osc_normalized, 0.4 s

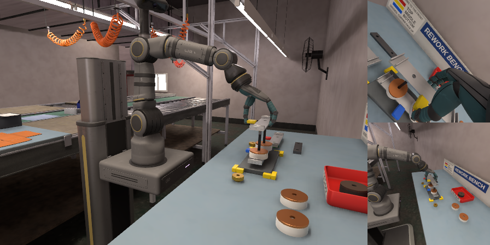R 466 21 130, 1 -2 -100, 100 1 1, 60, tips 13 4 104, 17 76 105, 3 76 105. Base. Camera 582 -698 258, -45 87 -19, 89 46 0

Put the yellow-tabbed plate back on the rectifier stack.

[-0.002, 0.003, -0.027, 0.000, 0.000, 0.000, -0.11, 0.000, 0.000, 0.000, 0.000, 0.000, 0.000, 0.000, 0.000, 0.000, 0.000, 0.000, 0.000]
